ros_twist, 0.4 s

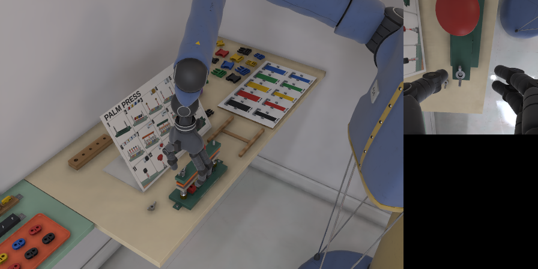R 684 11 148, 0 0 -100, -84 54 0, 80, tips 0 -52 177, 15 51 178, -15 51 178. Camera 604 997 1156, 3 -76 -65, -100 -3 0

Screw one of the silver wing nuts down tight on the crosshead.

twist: {linear: {x: -0.072, y: -0.013, z: -0.002}, angular: {x: 0.00, y: 0.00, z: 0.00}}
gripper: {position: 0.080}
thumb: {thumb_x: 0.000, thumb_y: 0.000, thumb_z: 0.000}
index: {index_x: 0.000, index_y: 0.000, index_z: 0.000}
middle: {middle_x: 0.000, middle_y: 0.000, middle_z: 0.000}
